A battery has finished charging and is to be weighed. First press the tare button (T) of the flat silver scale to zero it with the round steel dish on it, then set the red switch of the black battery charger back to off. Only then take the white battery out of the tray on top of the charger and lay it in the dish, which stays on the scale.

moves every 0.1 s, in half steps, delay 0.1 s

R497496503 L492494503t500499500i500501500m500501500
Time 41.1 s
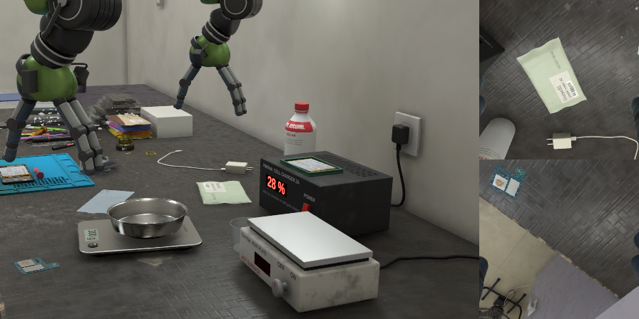C514 R431560488500600500593500463126t500425646i512574647m488574647e375474520 L484560611500600500407500537126t500575645i512426647m488426647e428463630

R498504505499498497500 L501496503502494495500t500491500i500509500m500509500
R504512511499498493500 L514500504504486486500t500488500i500512500m500512500
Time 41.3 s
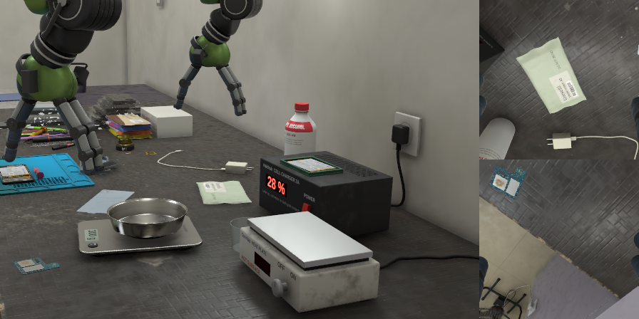C514 R431560488500600500593500463126t500425646i512574647m488574647e375474520 L484560611500600500407500536126t500573646i512429647m488429647e428463630

R510526518496496485500 L530504502507474475500t500489500i500511500m500511500
R517536525495492478500 L542506504510462467500t500489500i500511500m500511500
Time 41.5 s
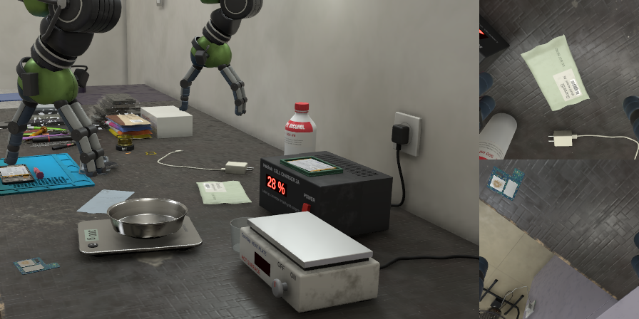C514 R432561489502600500593498464126t500425646i512574647m488574647e374475521 L486560611504600502405504532112t500565646i512436647m488436647e428463630

R520544533494490473500 L553504504512452459500t500489500i500511500m500511500
R524548539493490471500 L559500505511444457500t500489500i500511500m500511500
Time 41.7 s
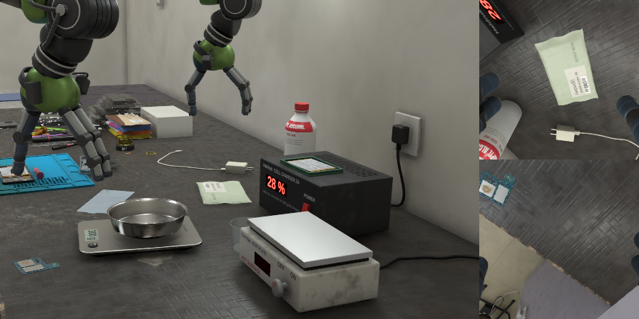C514 R434566492511599498594489467126t500425646i512574647m488574647e371480524 L493561611517598508403516517097t500558646i512444647m488444647e426465630

R526548540492490468500 L557500506507438455500t500489500i500511500m500511500
R525544542493488466500 L556494503504436456500t500499500i500501500m500501500
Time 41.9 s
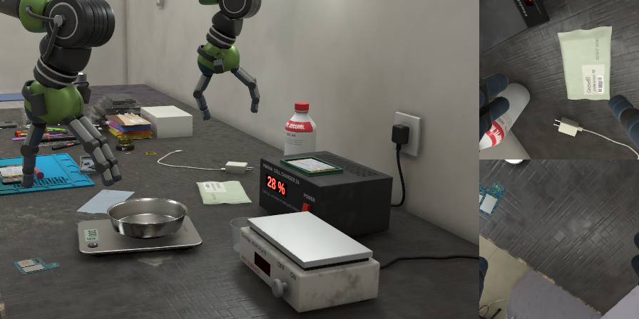C514 R437570496520598496593479470126t500425646i512574647m488574647e367484527 L499561612528595515404529500084t500551646i512450647m488450647e426466630

R522538543493488466500 L549492504502434457500t500492500i500506500m500506500
R520534544493488466500 L542488504498432460500t500497500i500503500m500504500
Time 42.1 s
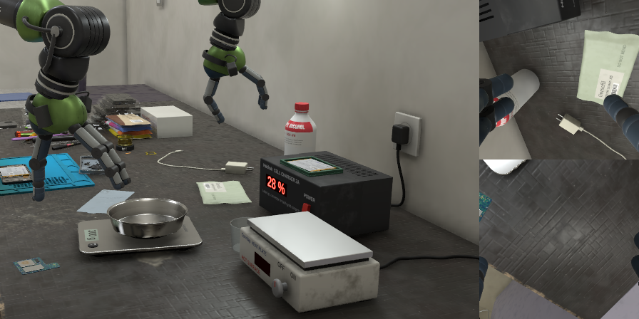C514 R439573498528596495592472473126t500425646i512574647m488574647e365486529 L503561612535591521409538486082t500550646i512451647m488451647e425467630

R517528545493490466500 L534488502493432462500i500504500
R515522544493490466500 L530486501490430465500t500494500i500505500m500505500
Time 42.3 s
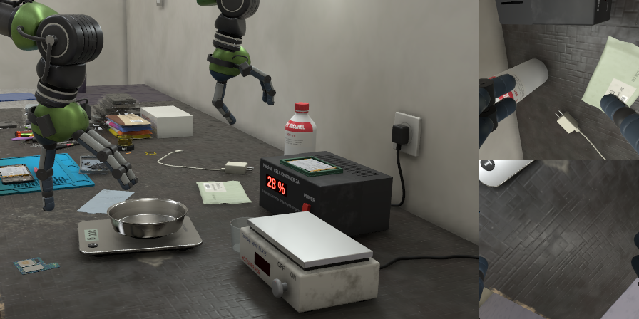C514 R442577503540591494589460478126t500425646i512574647m488574647e359492534 L508560613541586530422551463075t500546646i512454647m488455647e423469630

R513516545493490466500 L522486499486430467500t500484498i500513499m500512499
R510512546493490466500 L521486496483430468500t500495500i500504500m500504500
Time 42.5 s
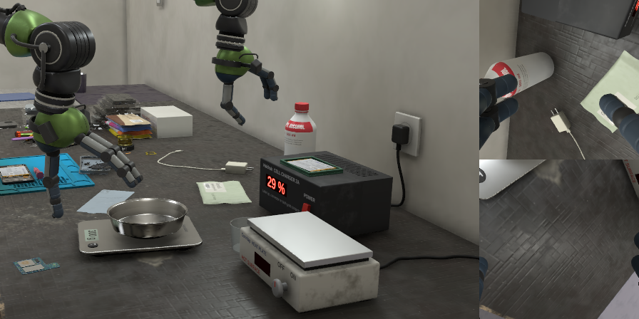C514 R444579507549587494585451482126t500425646i512574647m488574647e354495537 L510559613543583536438556445065t500541646i512459647m488459647e422471630

R507506547493490466500 L516486494480430471500t500504500i500498500m500497500
R505500548493490466500 L511488490475430473500i500494500
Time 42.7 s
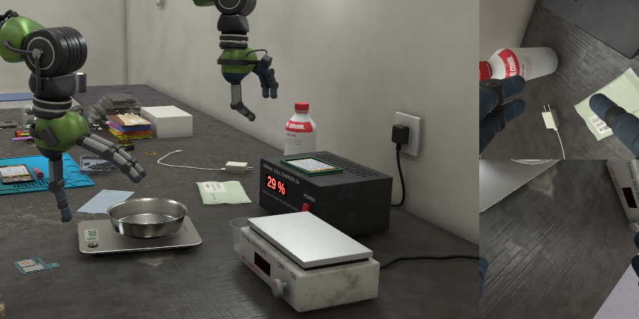C514 R445579511558581494580442485126t500425646i512574647m488574647e348498540 L512558612542581541456557431062t500539646i512460647m488460647e420473630

R502496549493490466500 L509488484471432476500
R498494548496490465500 L505490480468432479500
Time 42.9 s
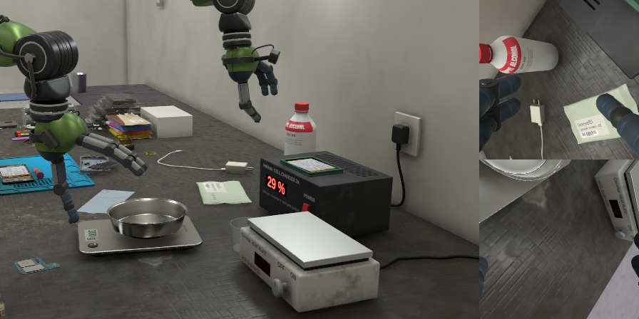C514 R445579515566575494574434489126t500425646i512574647m488574647e343501543 L513557611539582543477553419070t500544646i512457647m488457647e419475631

R496492549496490465500 L504488476465434480500
R494492548496490465500 L502488470462434483500
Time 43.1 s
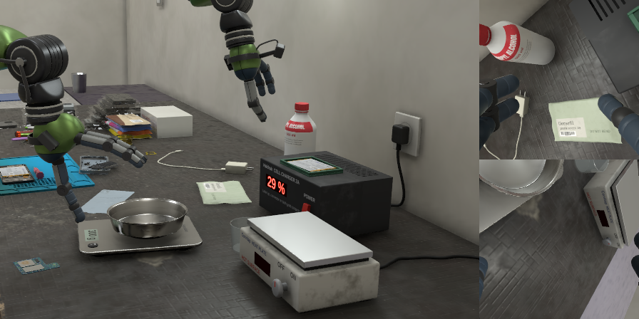C514 R446579520574568495567426492126t500425646i512574647m488574647e337503545 L514556609535584542498545411071t500544646i512457647m488456647e417476631

R490494546495490467500 L501490468461438485500
R487502543494492469500 L502490466460442486500
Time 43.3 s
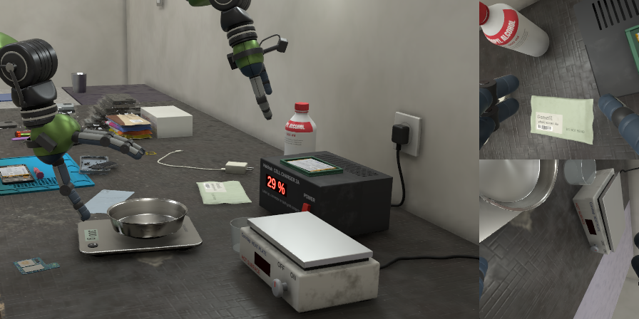C514 R445578524580560497560420495126t500425646i512574647m488574647e331504548 L514556606531587538518534408071t500545646i512456647m488456647e416478631

R488514532495494476500 L502488466462450487500
R491530520497496483500 L501488468465458491500
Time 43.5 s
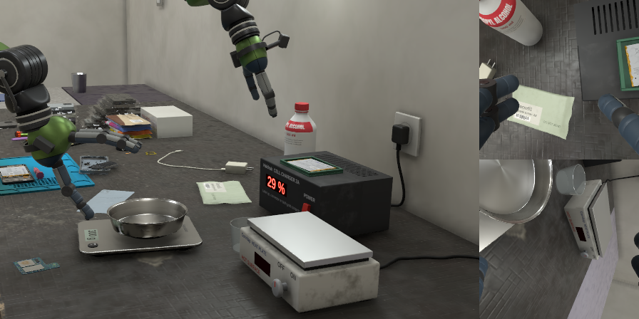C514 R445578526584554497554416497126t500425646i512574647m488574647e329505549 L515555603529590534531525408071t500545646i512456647m488456647e415478631

R495534511 L501490474470468493500
R496532505 L500492480478476495500
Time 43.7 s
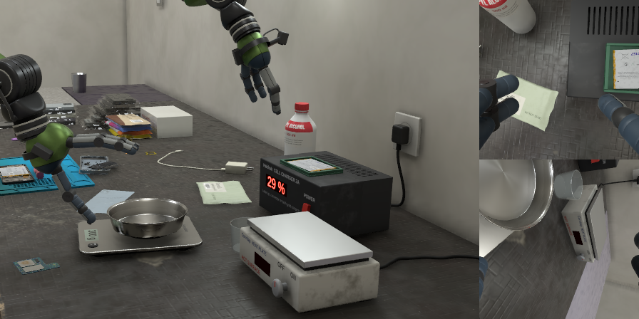C514 R444582528587550498550413499126t500425646i512574647m488574647e327505549 L515554600527593526545512411071t500545646i512456647m488456647e413480632

R499518502 L499496488486486498500
L498496495
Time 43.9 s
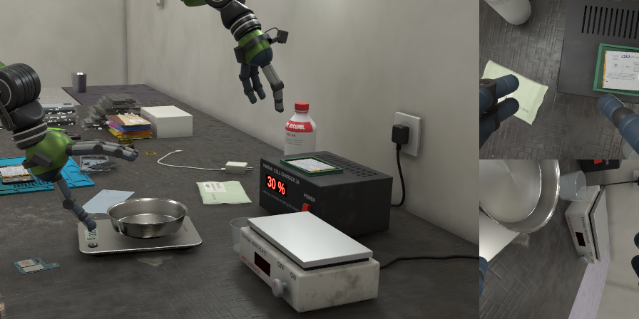C514 R444584528587550498550413499126t500425646i512574647m488574647e328505549 L515554598526594523550507414071t500545646i512456647m488456647e413481632

L498496499498498499500
hold
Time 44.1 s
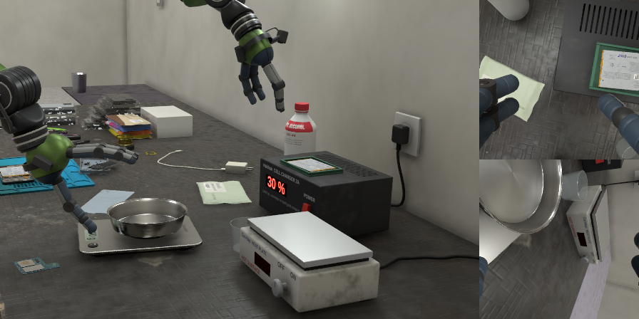C514 R444584528587550498550413499126t500425646i512574647m488574647e328505549 L515554598526594522550506414071t500545646i512456647m488456647e413481632

hold
hold
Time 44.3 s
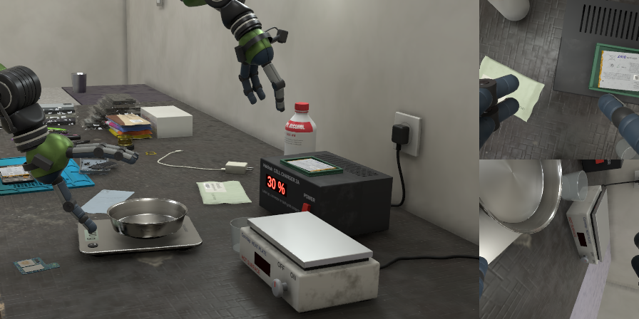C514 R444584528587550498550413499126t500425646i512574647m488574647e328505549 L515554598527594523551506414071t500545646i512456647m488456647e413481632

hold
hold
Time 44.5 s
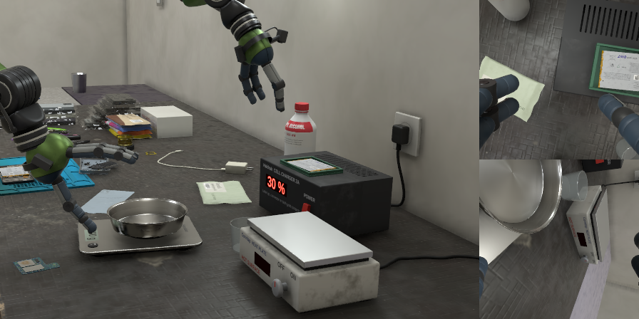C514 R444584528587550498550413499126t500425646i512574647m488574647e328505549 L515554598527594523551506414071t500545646i512456647m488456647e413481632

L495496502
R496498500
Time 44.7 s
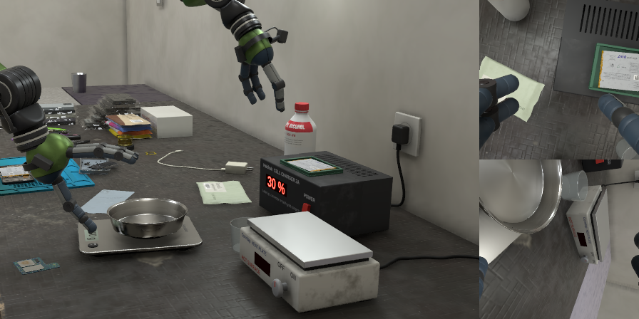C514 R444584528587550498550413499126t500425646i512574647m488574647e328505549 L515554598527594523551506414071t500545646i512456647m488456647e413481632

hold
hold
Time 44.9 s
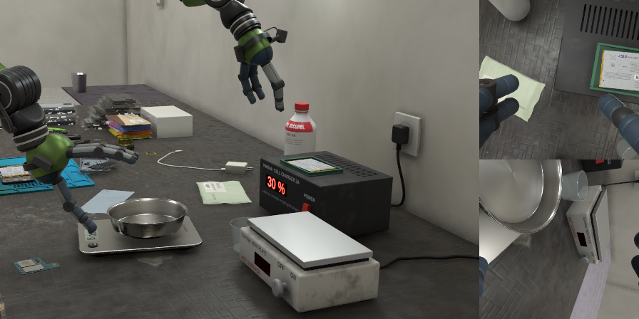C514 R444584528587550498550413499126t500425646i512574647m488574647e328505549 L515554598526594523551507414071t500545646i512456647m488456647e412481632

hold
R500500500
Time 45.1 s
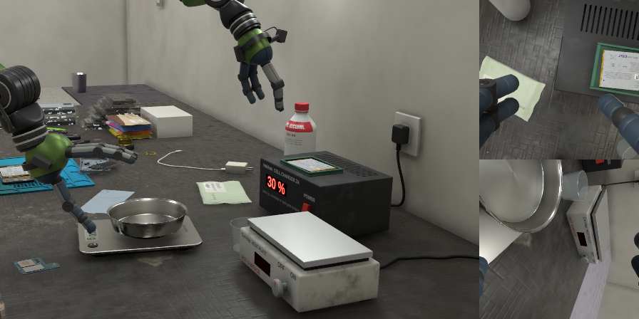C514 R444584528587550498550413499126t500425646i512574647m488574647e328505549 L515554598526594523551507414071t500545646i512456647m488456647e412481632

R502508501
R502516501
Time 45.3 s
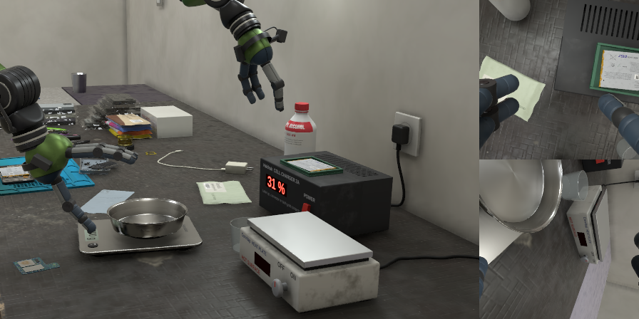C514 R444585528587550498550413499126t500425646i512574647m488574647e328505549 L515554598527594523551507414071t500545646i512456647m488456647e412481632

R502522501
R500522500
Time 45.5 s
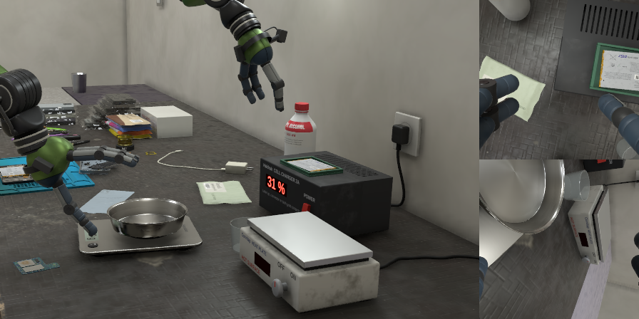C514 R444587528587550498550413499126t500425646i512574647m488574647e330505549 L515554598527594523551507414071t500545646i512456647m488456647e412481632

R498520499
R498516499
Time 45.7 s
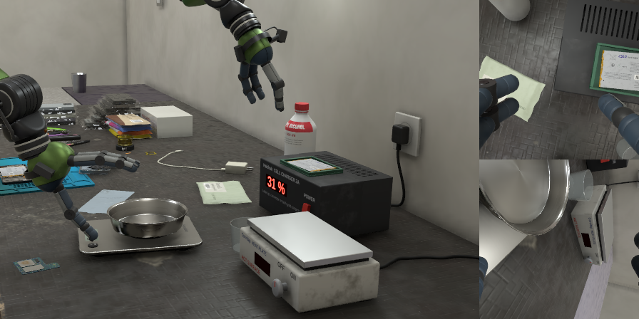C514 R445589528587550498550413499126t500425646i512574647m488574647e331504548 L515554598527594523551507414071t500545646i512456647m488456647e412481632

R497512501
R497510501
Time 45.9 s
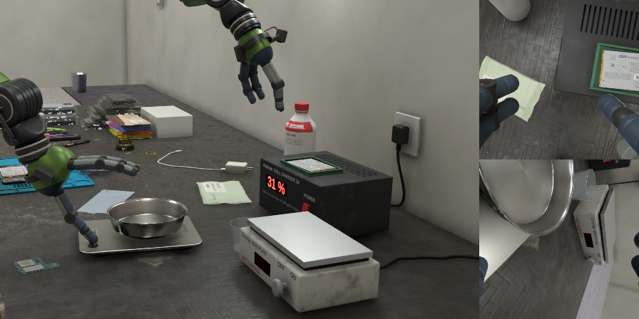C514 R445590528587550498550413499126t500425646i512574647m488574647e332504548 L515554598527594523551507414071t500545646i512456647m488456647e412481632

hold
hold
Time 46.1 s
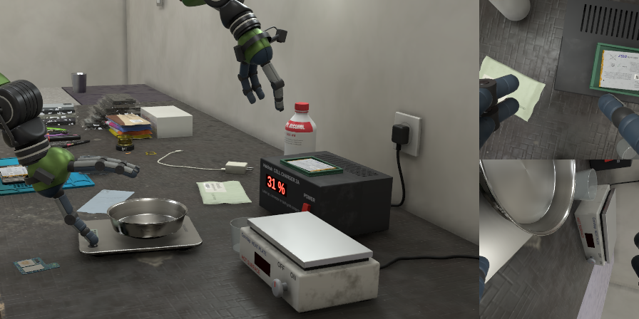C514 R444590528587550498550413499126t500427646i512574647m488574647e332504548 L515553598527594523551506414071t500545646i512456647m488456647e412481632

Rt500497499
hold
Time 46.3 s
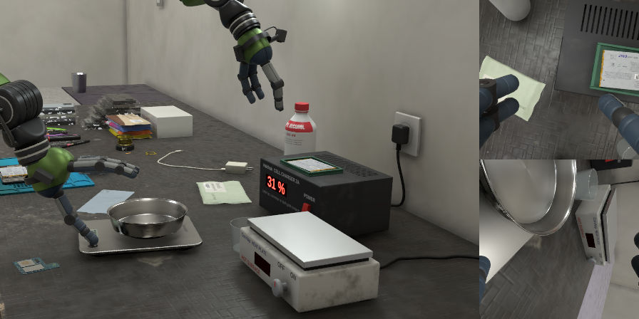C514 R444590528586550498550414499126t500427646i512574647m488574647e332504548 L515553598527594523551506414071t500545646i512456647m488456647e412481632

hold
R499486502t500496498
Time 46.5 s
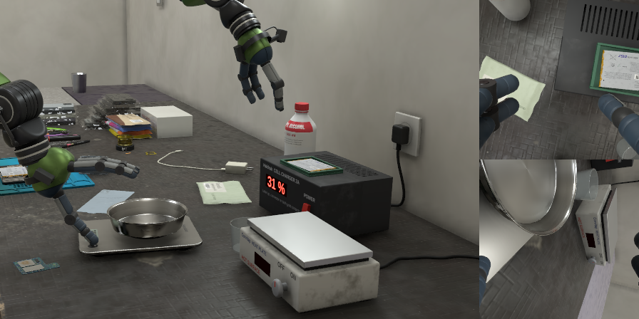C514 R444590528586550498550414499126t500427647i512574647m488574647e332504548 L515553598527594523551506414071t500545646i512456647m488456647e412481632

R501466503501498494500t500495498
R508436506500496489500
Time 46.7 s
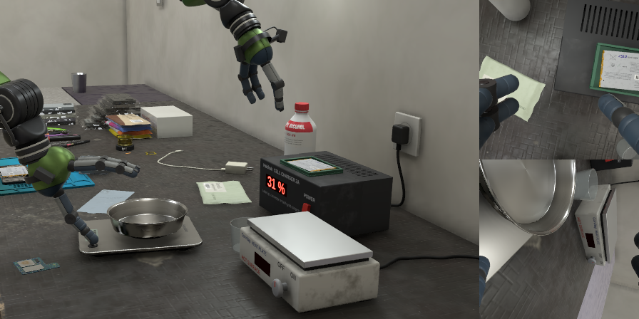C514 R445589528587550498550413499126t500424645i512574647m488574647e331504548 L515554598526594523551507414071t500545646i512456647m488456647e412481632

R517414510499496487500t500499500
R537404521501496483500t500502501
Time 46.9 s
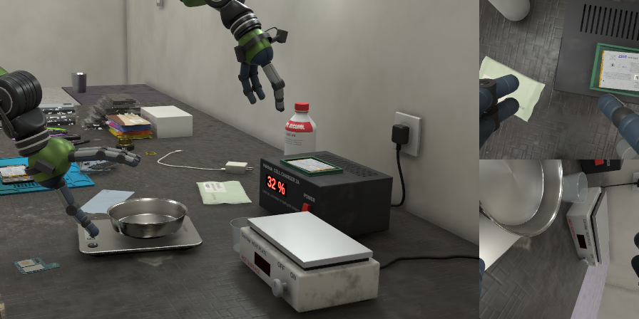C514 R446582529588547499547412499126t500422645i512574647m488574647e328505549 L515554598526594523551507414071t500545646i512456647m488456647e412481632

R555406534500494480500
R577422543501494478500
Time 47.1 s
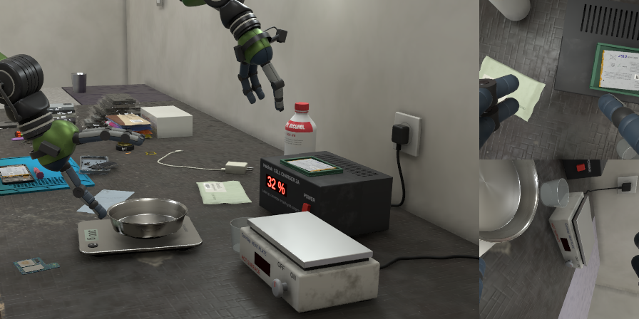C514 R450573532591542501542409500126t500424645i512574647m488574647e327505550 L515553598527594523551507414071t500545646i512456647m488456647e412481632

R594440553501492478500
R605462558501494478500
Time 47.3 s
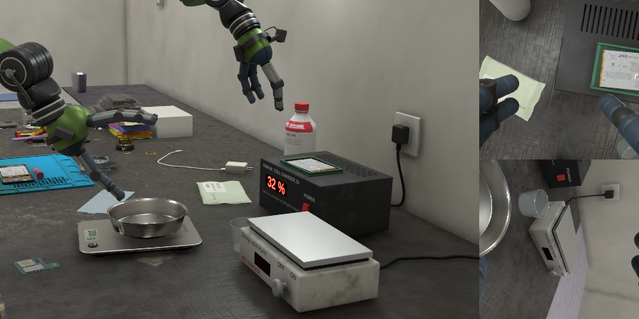C514 R459567536593536503536407500126t500424646i512574647m488574647e331504550 L515553598527594523551506414071t500545646i512456647m488456647e412481632

R606480561500494480500
R603494559499494482500
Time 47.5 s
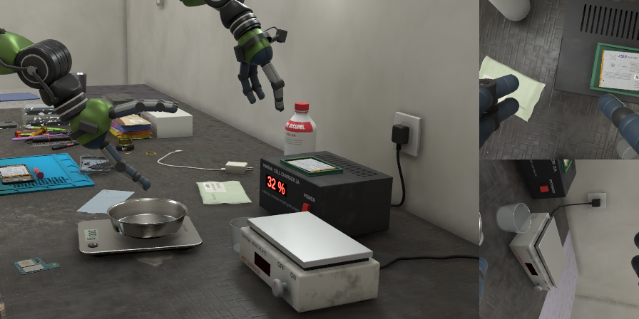C514 R469565541595530504530405501126t500424646i512574647m488574647e339502550 L515554598527594523551507414071t500545646i512456647m488456647e412481632

R594502555500494485500
R578506546501496487500
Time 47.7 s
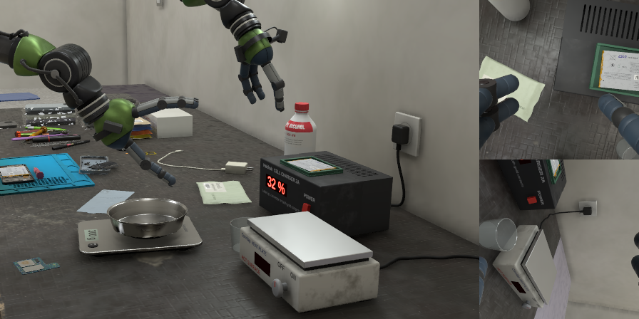C514 R478565546597525506525403502126t500424646i512574647m488574647e349499550 L515554598527594523551507414071t500545646i512456647m488456647e412481632

R560506533500496491500
R533502519500498496500
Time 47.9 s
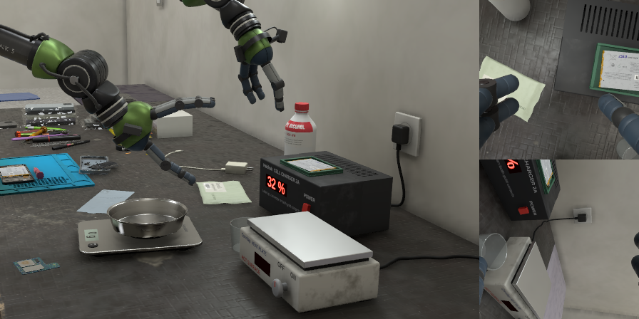C514 R484566550597521507521402502126t500424646i512574647m488574647e357495551 L515554598527594523551507414071t500545646i512456647m488456647e412481632

hold
R499498502
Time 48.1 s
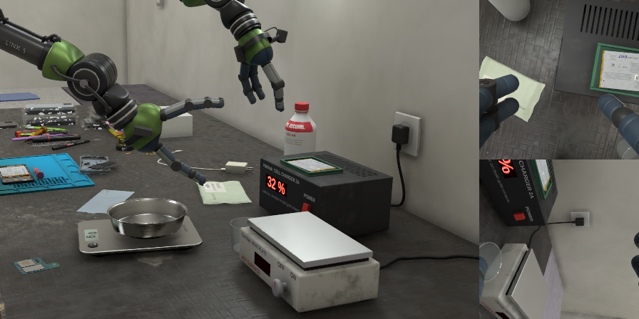C514 R486566551598521507521402502126t500424646i512574647m488574647e360493551 L515554598526594523551507414071t500545646i512456647m488456647e412481632

hold
hold
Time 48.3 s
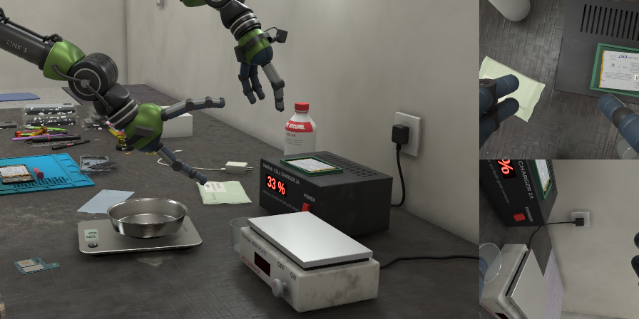C514 R486566551598521507521402502126t500424646i512574647m488574647e360493551 L515554598527594523551506414071t500545646i512456647m488456647e412481632

hold
hold
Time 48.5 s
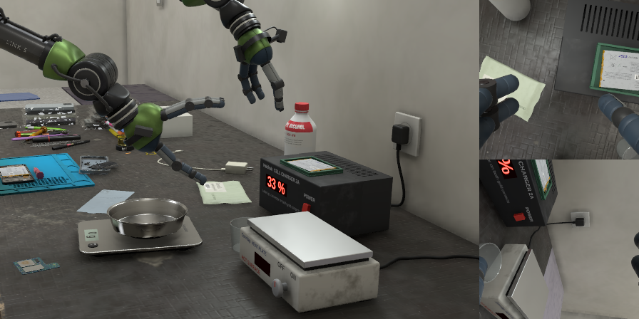C514 R486566551598521507521402502126t500424646i512574647m488574647e360493551 L515554598527594523551506414071t500545646i512456647m488456647e412481632

hold
Re500508500 Le503504497
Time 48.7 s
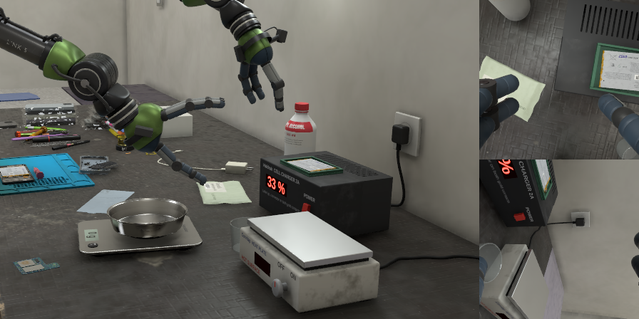C514 R486566551597521507521402502126t500424646i512574647m488574647e360493551 L515554598526594523551507414071t500545646i512456647m488456647e412481632

R496496500 L496496500
Re494520499 L496496500e503514499
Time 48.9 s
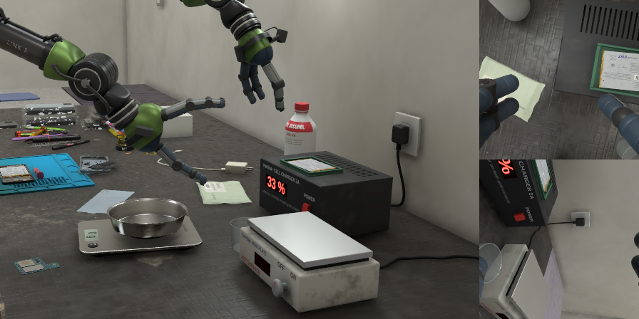C514 R486566551597521507521402502126t500424646i512574647m488574647e360493551 L515554598527594523551506414071t500545646i512456647m488456647e412482632

Re494520499 Le503514499
Re492526499 Le503520499
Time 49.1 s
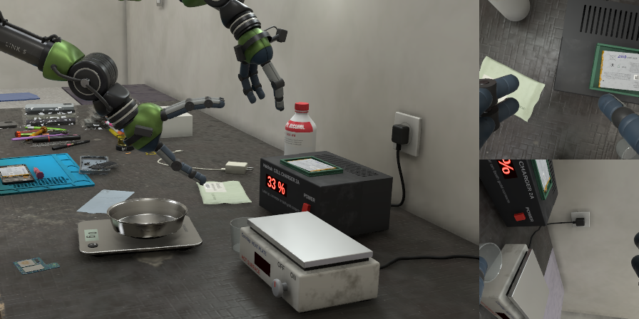C514 R486566551597521507521402502126t500424646i512574647m488574647e358496551 L515553598527594523550506414071t500545646i512456647m488456647e411484632

Re491528500 Le503522499
Re491530500 Le503524499
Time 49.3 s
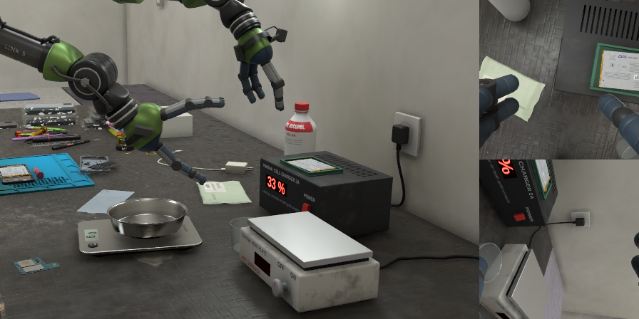C514 R486566551597521507521402502126t500424646i512574647m488574647e357499551 L515553598527594523550506414071t500545646i512456647m488456647e411486632

Re489534500 Le503526499
R500496500501500498500e489536500 Le503528499
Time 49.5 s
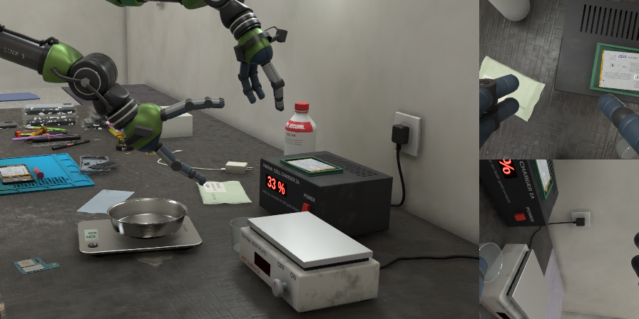C514 R486566551597521507521402502126t500424646i512574647m488574647e355502551 L515553598527594523551506414071t500545646i512456647m488456647e411489633

Re489540500 L497496501e503532499
R498496499e489542500 Le503534499
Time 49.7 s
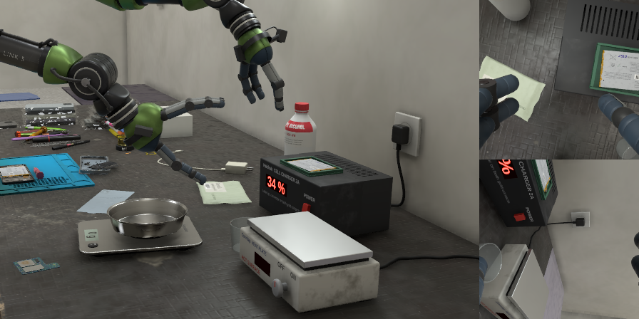C514 R486566551598521507521402501126t500424646i512574647m488574647e354506551 L515553598527594523550506414071t500545646i512456647m488456647e410492633

Re489544500 Le503534499
Re489544500 Le503536497
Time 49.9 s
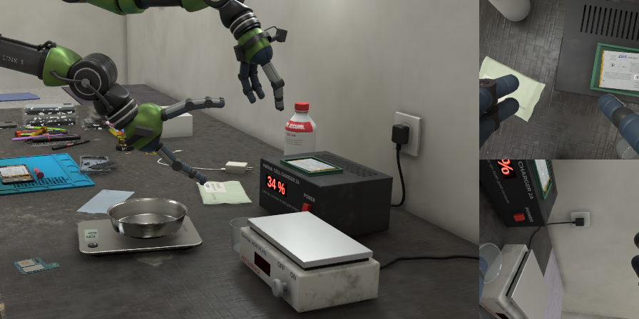C514 R486566551598521507521402501126t500424646i512574647m488574647e352510551 L515553598527594523550506414071t500545646i512456647m488456647e410496633

Re491546500 Le505538498
Re491548500 Le505540498
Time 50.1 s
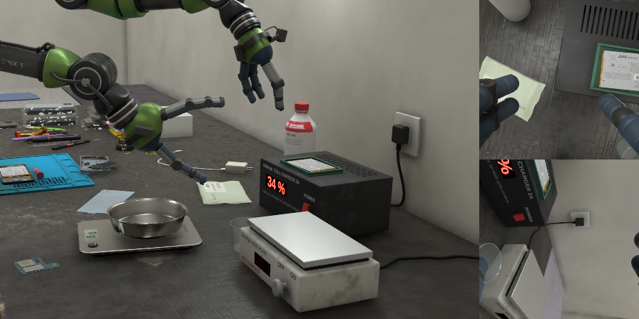C514 R486566551598521507521402501126t500424646i512574647m488574647e352512551 L515553598527594523550506414071t500545646i512456647m488456647e410498633

Re494550499 Le506540496
Re494552499 Le508542497
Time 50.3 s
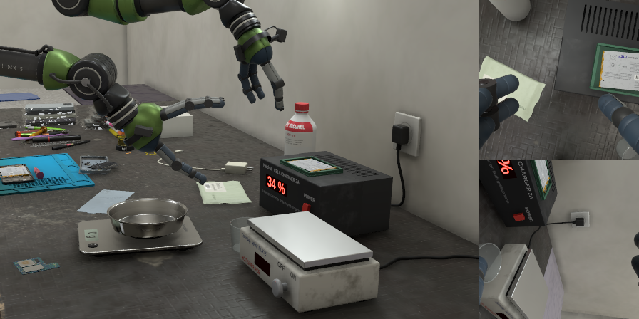C514 R486566551598521507521402501126t500424646i512574647m488574647e350519551 L515553598527594523550506414071t500545646i512456647m488456647e410504633

Re496552500 L498496499e508542497
R497498501e496552500 Le509542495
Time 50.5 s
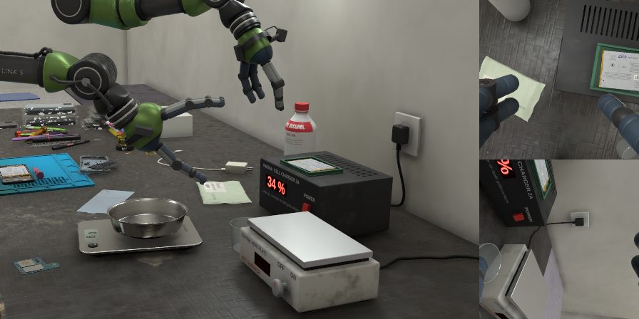C514 R486566551598521507521402501126t500424646i512574647m488574647e349524551 L515553598527594522550506414071t500545646i512456647m488456647e411508633

Re498552499 Le511540496
Re500550500 Le511540496
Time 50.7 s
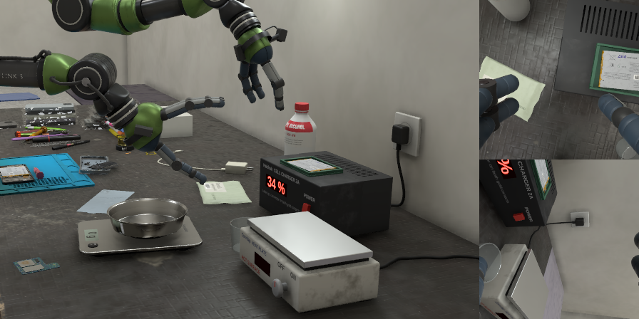C514 R486566551598521507521402501126t500424646i512574647m488574647e348528551 L515553598527594522550506414071t500545646i512456647m488456647e411512633

Re503550499 Le511540496
Re503550499 Le511538494
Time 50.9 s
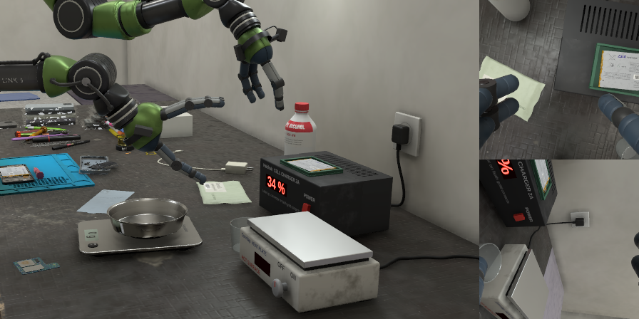C514 R486566551598521507521402501126t500424646i512574647m488574647e348533551 L515553598527594522550506414071t500545646i512456647m488456647e412516632

Re504550500 Le513538495
Re505548498 Le513538495
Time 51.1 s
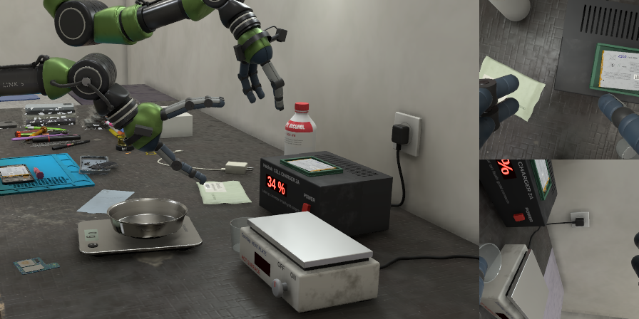C514 R486566551598521507521402501126t500424646i512574647m488574647e348537551 L515553598527594523550506414071t500545646i512456647m488456647e412519632

Re507548499 Le513536495
Re507546499 Le514536493
